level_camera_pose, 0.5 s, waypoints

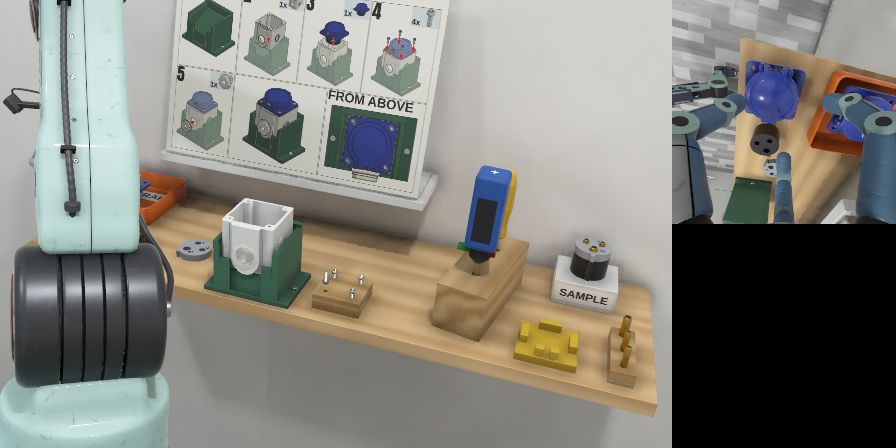R -374 492 1066, 0 100 0, 58 0 81, 84, tips 0 -50 146, 43 25 146, -43 25 146. Base. Camera 591, 3 46 89, 100 -6 0
R407623517500600500558500581084t500500500i500500500m500500500 B500500500

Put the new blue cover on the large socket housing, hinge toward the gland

R405623513501600499572500570084
